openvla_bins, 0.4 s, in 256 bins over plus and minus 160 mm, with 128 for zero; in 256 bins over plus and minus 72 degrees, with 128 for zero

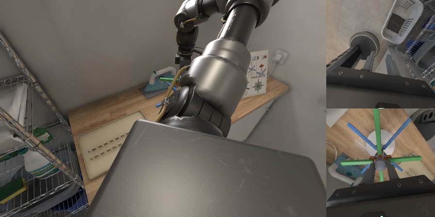R 101 -163 770, 0 70 72, -6 72 -70, 32. L -361 543 310, 0 70 72, -70 -51 50, 32. Head -74 46. Camera 1625, 0 -70 -72

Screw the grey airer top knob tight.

128 128 129 128 186 189 2 128 128 128 128 128 128 74 128 128
